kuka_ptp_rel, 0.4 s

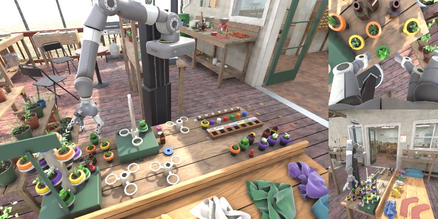R joints 91 66 3 89 12 19 35, 106 -618 889, 12 -16 -98, -82 -57 -1, 63, tips 0 -44 176, 30 125 157, 0 42 178, -30 122 159. Torso joints 995. Base. Camera 965 -741 1520, -66 51 -55, 62 78 -2

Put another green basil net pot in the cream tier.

PTP_REL {A1 0.05, A2 0.58, A3 -0.04, A4 -0.65, A5 -0.04, A6 0.12, A7 -0.09}
GRIP(63.8)
